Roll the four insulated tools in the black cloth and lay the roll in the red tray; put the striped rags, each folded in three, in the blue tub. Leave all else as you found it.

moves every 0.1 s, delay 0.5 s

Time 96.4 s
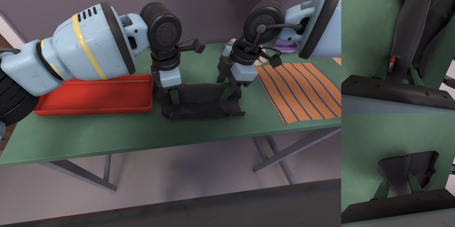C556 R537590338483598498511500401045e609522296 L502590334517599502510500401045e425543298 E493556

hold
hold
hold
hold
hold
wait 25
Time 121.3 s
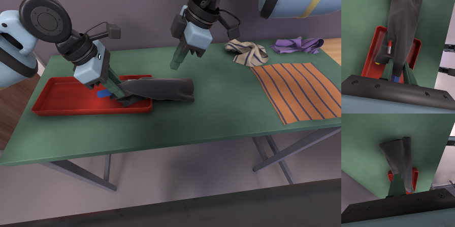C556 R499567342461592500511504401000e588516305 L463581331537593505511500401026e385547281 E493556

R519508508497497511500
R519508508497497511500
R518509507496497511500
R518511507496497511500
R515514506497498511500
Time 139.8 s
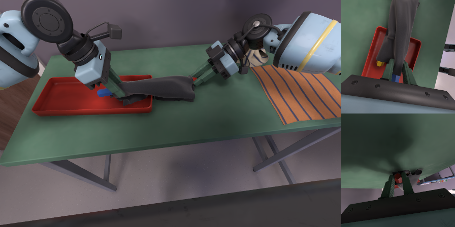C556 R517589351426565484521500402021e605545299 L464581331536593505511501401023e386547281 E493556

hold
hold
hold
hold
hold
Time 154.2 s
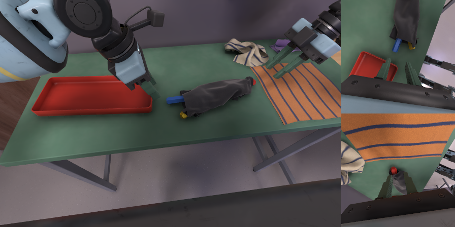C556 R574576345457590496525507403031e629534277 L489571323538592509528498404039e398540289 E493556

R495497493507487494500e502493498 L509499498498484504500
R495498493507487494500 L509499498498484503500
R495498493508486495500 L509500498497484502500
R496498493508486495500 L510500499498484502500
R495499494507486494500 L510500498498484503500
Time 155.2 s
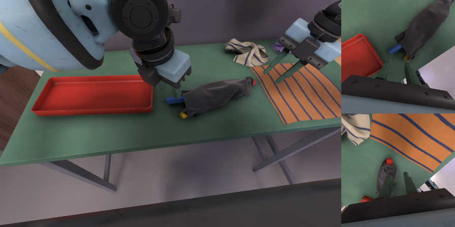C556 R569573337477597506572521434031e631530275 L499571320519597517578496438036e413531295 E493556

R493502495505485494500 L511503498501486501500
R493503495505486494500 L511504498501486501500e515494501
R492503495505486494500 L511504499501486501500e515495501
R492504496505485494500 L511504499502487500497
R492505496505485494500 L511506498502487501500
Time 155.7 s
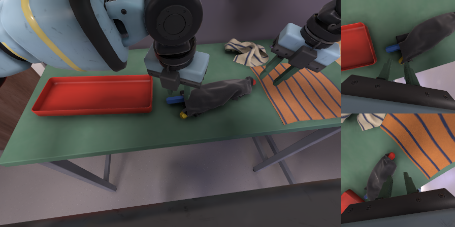C556 R566573334485598513589519458031e630530275 L504572319510598519593498463033e422529297 E493556

R492503497505485494500 L511504498502486501500
R492504496504486494500 L511505498502487500500
R492504496504487494500e496497505 L510504499502488500500
R494503497503489495500e497497504 L507503499501490500500
R496501498502493497500e499499502 L505502499501494500500
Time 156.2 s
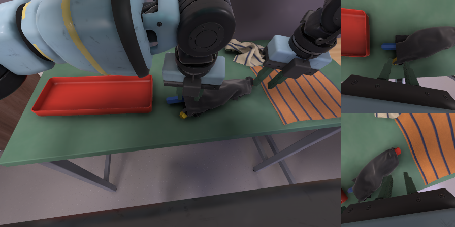C556 R561575332492598519598511486031e629530277 L510574318504597523599499488030e431528298 E493556

R498501499501497499500e499499499 L503502499500497500500
hold
hold
hold
R499501500499498500500 L500502499499499499500
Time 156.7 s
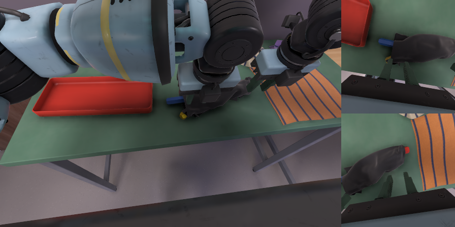C556 R558577330497597525600500510031e627530280 L515577318498597526600500510030e439528298 E493556

R496502501497496499500 L501503498497497497500
R493504501495494498500 L501505497495494494500
R491506502493492498500 L502508496493492491500
R490507502491490498500 L503509495492491490500
R490508502491490497500 L503510495492491490500
R491512502491491497500 L502513496491492491500
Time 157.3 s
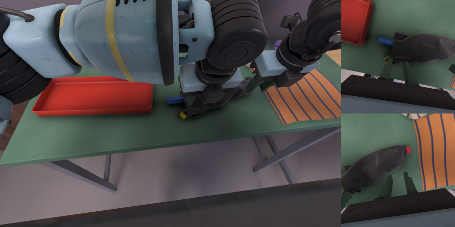C556 R557577330497597525599500512031e627529280 L516578318498597525599499512030e440529298 E493556

R492515502491492498500 L502516497491493492500
R495516502493495499500 L501517499493496495500
R498515501496498499500 L500516499495499498500
R499509500498500499500 L500510499497500499500
R500503500 L500503500
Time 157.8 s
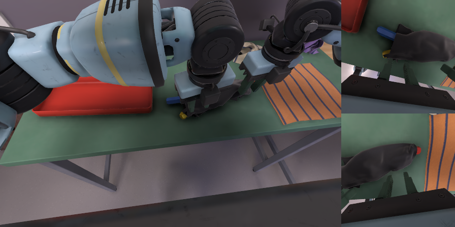C556 R552581331498599511596499527031e621529287 L517581315510599513595487527030e436536299 E493556

hold
hold
hold
hold
R500501500 L500501500
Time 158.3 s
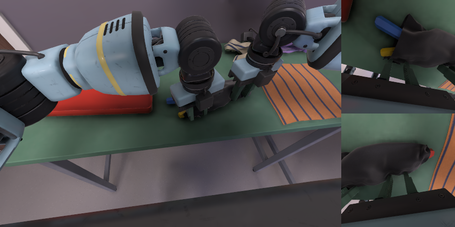C556 R550588332500600500594500535031e616532292 L518589314517599502592483535030e433544298 E493556

R500503501 L500502500500500501500
R500506501 L500504500500500502500
R500507501 L501506501500500502500
R500508501 L501506501500500502500
R499508501 L500506500500500503500
R499507501 L500507501e504498501
R500505501e500498500 L499507502500500501500
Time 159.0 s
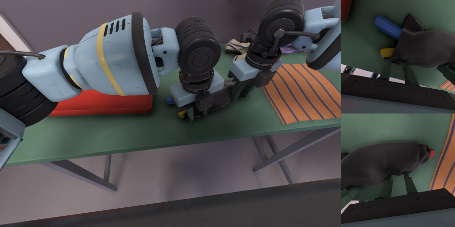C556 R550589332500600500594500535031e616532292 L518589314517599502592484535030e433544298 E493556

Re500497500
L500504501500500500500
R500502501 L500503501
hold
R500502501500500500495 L500503501500500500495
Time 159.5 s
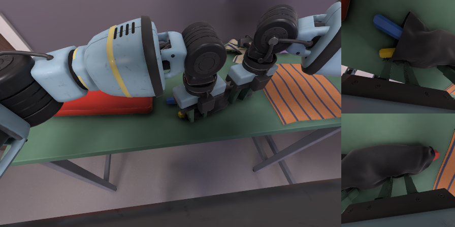C556 R550592332500600500594500535031e616534292 L518591314513599502593488535030e436543298 E493556

L500504501
hold
R500502501499500501495 L501504501500500499496
hold
R500503501500500500500 L501504501500501499497
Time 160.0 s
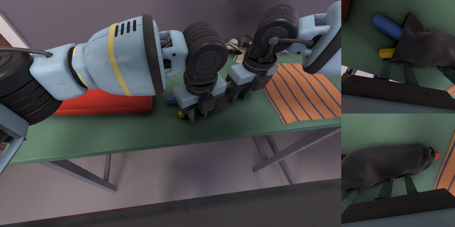C556 R550592332500600500594500535031e616533292 L518591314512599501593488535030e436543299 E493556

hold
R500502500500500500495 L502504502500500499497
hold
hold
hold
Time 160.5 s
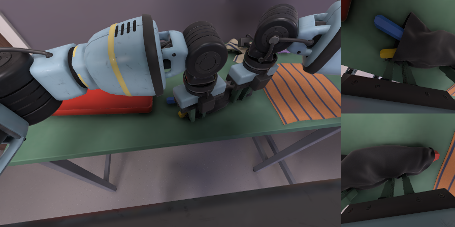C556 R550592332500600500594500535022e616533292 L518591314512599501593489535022e436543299 E493556

R500503501499500500495 L501504501500500499494
hold
hold
hold
R500503500500499500494 L502504501500501499494
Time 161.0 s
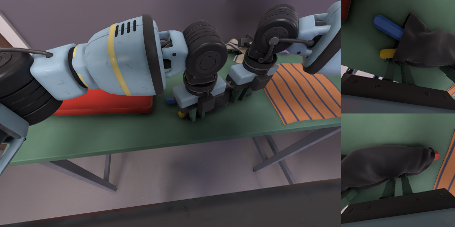C556 R550592332500600501594500535017e616533292 L518591315511599501593489535018e436543299 E493556

R500503500500499500494 L502504501500501500494
R501503501 L502503501500500500500
hold
L502503501500500499500
hold
hold
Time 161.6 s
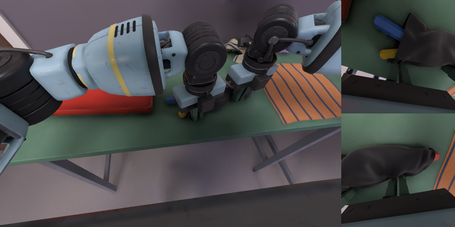C556 R550592332500600500594500535006e616533292 L518592315512599501593489535006e436543299 E493556

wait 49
R501500501500501500500 L501501501
R501497501501501500500 L501498501501501499500
R501493501501501500500 L501493502502501499490
R501488501502501500495 L500488502502501500500
R501485501503502500500 L499486502502501501500
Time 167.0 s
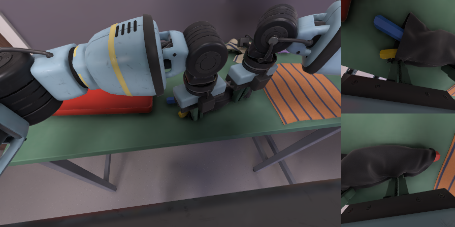C556 R550592332500600500594500535006e616533292 L518592315511599501593489535006e436543299 E493556

R502485502503502500500 L499486502503502501500
R502486503503502501500 L498486504503502501500
R503487503503502501500 L497486506503502501500
R503487504503502500500 L497487507504502502500
R504488505504502500500 L496488508504502502500
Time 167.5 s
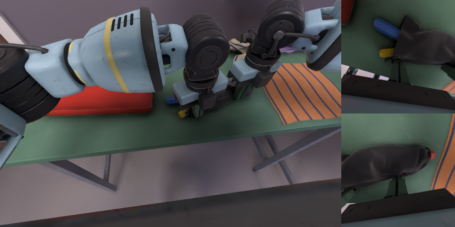C556 R550588332500600503594499534003e616532291 L518588315512599504593487533002e436541298 E493556

R505488505505503500500 L495489509504501502500
R506489505504503501500 L495490509504501503500
R506490506504503500500 L494490509504502503500
R507491506504503500500 L494491509504502503500
R506493505504502499500 L494493507503501503500
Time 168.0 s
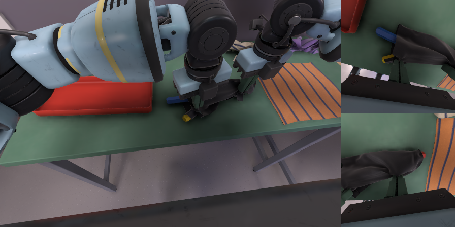C556 R551581334499600508595499530003e618529290 L517580318510599510595487529002e436536299 E493556

R506495504 L494495505
R506498503
R506500502501502498500 L495500501500499502500
hold
hold
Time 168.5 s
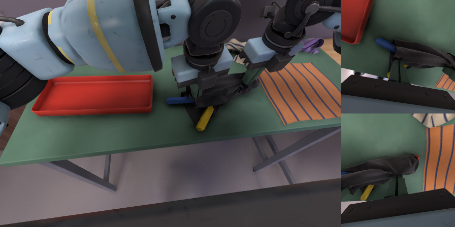C556 R552575336496599515597500526003e620528288 L516575323509598517596487524002e436532298 E493556

R505501502
hold
hold
R505500504501501499500 L496500503500499502500
R504500507503502500500 L496499506502499502500e501495500
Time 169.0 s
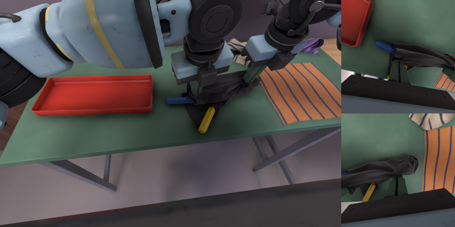C556 R553574336496598517597499526003e620527287 L516574324509598519597487523002e436531298 E493556

R502499511505502502500e502498497 L498498512504500501500e499492499
R501497514506502503500 L499497516505501501500e500494499
R500496516507503503500 L499496519506501501500
R499499516507503504500 L500497520506501500500
R498500518508503504500 L500497521507501500500
R498501519508502504500 L500499522507501501500
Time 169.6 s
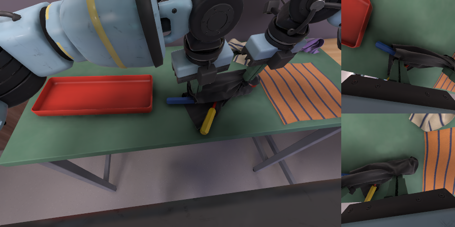C556 R552573338495598519597500525003e620528287 L516573325508598520597487522002e436530298 E493556

R498503520508502503500 L499501523507502501500
R498505521509502502500 L498502524507501501500
R498506520508502502500 L497504524507501501500
R499506518508501502500 L496504523507501501500
R500506517507501501500 L496504523506501501500
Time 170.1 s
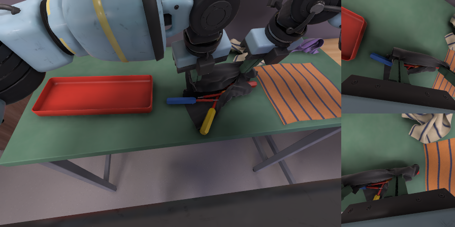C556 R551573346489594531598504521003e621528286 L516572335510595530597484518002e437529298 E493556

R500505516506502501500 L497504522506500502500
R500504512505501501500 L497504517505500501500
R500503508504501501500 L498502511504500501500e501499500
Re500498500 L498501506e501497500
R501500501 L499500502
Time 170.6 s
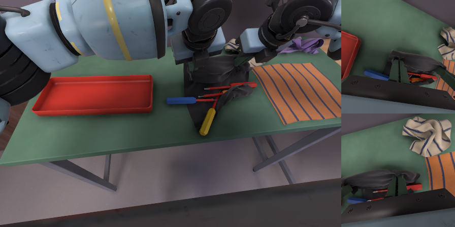C556 R550575356486588545598506519003e621531287 L516573347509591541598484514002e439530298 E493556

hold
hold
hold
hold
hold
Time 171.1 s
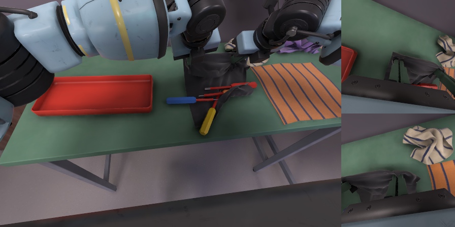C556 R550577362486584552598506518003e620532288 L515574355508587548598484512002e440530298 E493556

hold
hold
hold
hold
hold
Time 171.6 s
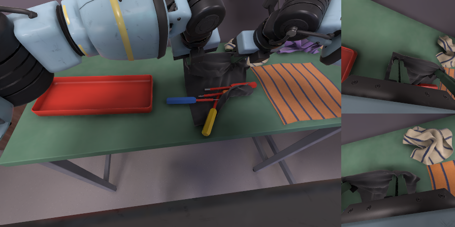C556 R550577362485584552598506518003e620532288 L515574355508587548598484512002e440530298 E493556

hold
hold
hold
hold
R499501503 L498502503
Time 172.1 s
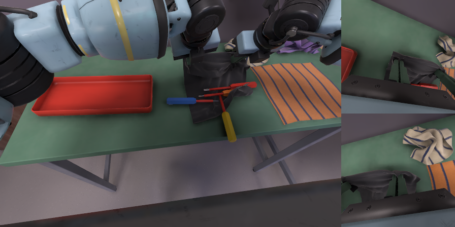C556 R550577362485584552598506518003e620532287 L515574355508587548598484512002e440530298 E493556

R497503506501500500500 L495504508501500500500
R493506511503500500500 L492506514503500500500
R490508515504501500500 L489508518504499501500
R489510517504501500500 L488511519504499501500
R489511517504500500500 L488514519504500501500
R490513515504500500500 L489516517504500500500
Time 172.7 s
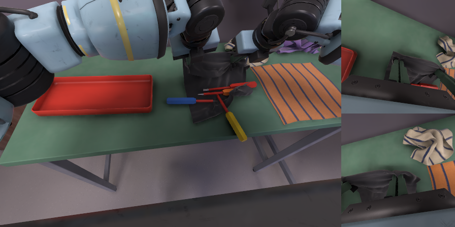C556 R550577363485584552598506518003e620532288 L515575356508587548598484512002e440530298 E493556

R492514512504500501500 L490517514504499500500
R494512509 L492514510
R496509506502501500532 L495510507502500501533
L497505504
R500502500500500500500 L499502501500500500500
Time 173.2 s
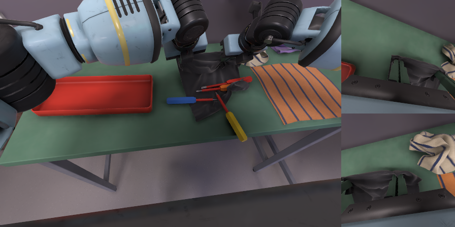C556 R544582371485581557598505518003e615535293 L509580365507584554598484511002e438534298 E493556

hold
R500500500
hold
hold
hold
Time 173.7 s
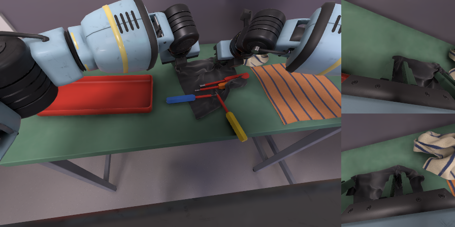C556 R542587374485578560598505518026e612538295 L507585369507582557598484511030e437537298 E493556

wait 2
R500499499 L500499499e500496500
R501494496499500500500 L500494496499501500500e498493500
R503487492498500500504 L499488493498501500504e496490500
R504477486497500499500 L499480487497503501500
R505471481495500499500 L498473482495506503500
R504475480494499499500 L497477480494510504500
R504484482495499499500 L498485482494513505503
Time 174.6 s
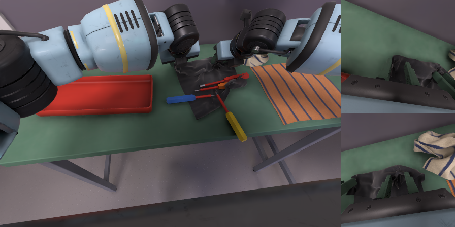C556 R542587374485579560598505518035e612538295 L507585369507582557598484511035e437537299 E493556

R503492484495500499500 L498491485494514506500
R502496485495500500503 L498494486495515506500
R502498482494499499500 L498497487495514506500
R502498481494499499500 L497498489496513505500
R501499487496500499500 L498499494497508503500
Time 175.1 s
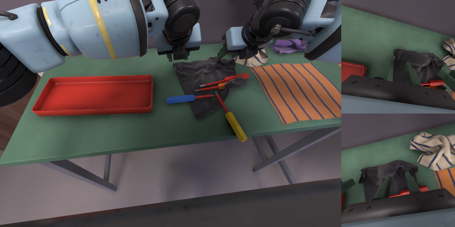C556 R544575365486583554598505518039e615533292 L505575361509587549599489500042e433531298 E493556

hold
L501500500
hold
hold
hold
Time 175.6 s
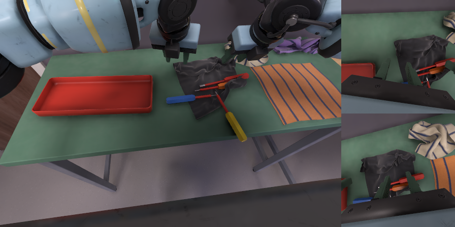C556 R545573356486588545598506519042e618531290 L504572354511591540597499476042e429528298 E493556

R502499482494499499500e504493496 L499500497499504502500
R504499463488498499500 L499499493498508503500
R504498455486498498500 L499498491497510504500
R504499456486499498503 L499499492497510504500
R503499463488499498500 L498499492497511504500
R503499471491499498500 L498499490496513505503
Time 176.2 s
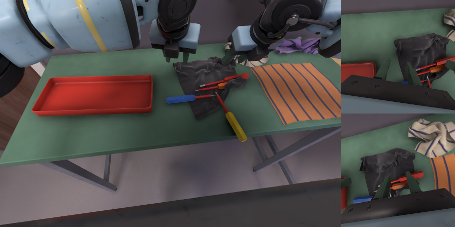C556 R545573356487588545598505518042e618530290 L504572354511591539597499475042e430528298 E493556

R501499479493499499500 L499499489496514505500e501494500
R501500485495499499500 L499499489496515505500
R500501488496499499500e500496499 L499499489496515506500e499498499
R499500489496499499500 L499500489496515505500e501498500
R499501488496500499500 L500501488496515505500
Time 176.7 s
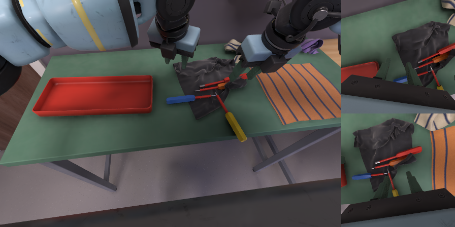C556 R547573335488596524598507520045e621528286 L503572350510594533591505459042e428527298 E493556

R499501489497500498500 L500500489496515505500
R498502488497499498500 L502501489496516504500
R497501489497499498500 L502501490496516504500
R497502489497499498500 L502502490496516504500
R497502489497499498500 L502502491497516504500
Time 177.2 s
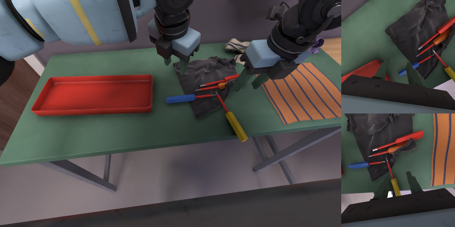C556 R547572326490598514598507521045e622526285 L503571344509597524575509435045e429525297 E493556

R496502487497499498500 L502503491497516503500
R495503486497499498500 L503503491497516503500
R496503488497499498500 L503503491497515503500
R497503489498499498500 L503503491497515503500
R496503489498499498500 L504504490496516503500
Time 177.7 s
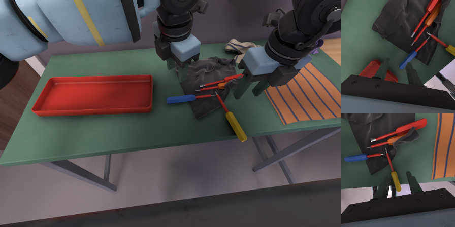C556 R546573320493599509598505522045e621526286 L503572338506599515552510415045e430525298 E493556

R496505489497499498500 L504506490496516503500e505501500
R496509490497499498500 L503509492496515503500e505502500
R496513491498499498500 L503513493496513503500e505505500
R496515495 L503516495496508501500
R498514499 L502516498
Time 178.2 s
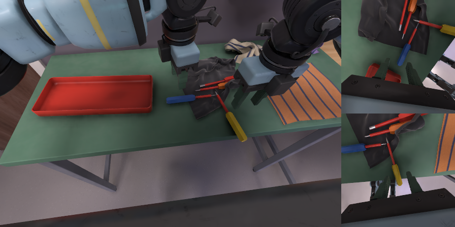C556 R544574313497600504597502523045e619526288 L504573333503600509524508403045e432527298 E493556

R499509500 L500510500499500500500
hold
L500500500
hold
R500501500
